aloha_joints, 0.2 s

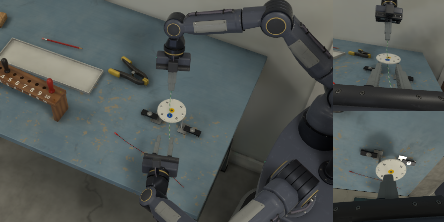R joints -22 57 -7 55 9 77 80, 564 31 158, -17 34 -93, -89 -46 0, 0. L joints 72 63 54 101 28 49 51, 484 207 118, 38 -93 -5, -93 -38 0, 30. Torso joints 539. Camera 60 1019 1584, 27 -51 -82, -86 -51 4
[1.257, 1.091, 0.950, 1.768, 0.493, 0.863, 0.897, 0.27, -0.393, 0.999, -0.122, 0.964, 0.158, 1.349, 1.396, 0.00, 0.539]

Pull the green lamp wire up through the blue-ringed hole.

[1.257, 1.091, 0.950, 1.768, 0.493, 0.863, 0.897, 0.27, -0.392, 1.001, -0.122, 0.960, 0.158, 1.351, 1.397, 0.27, 0.539]
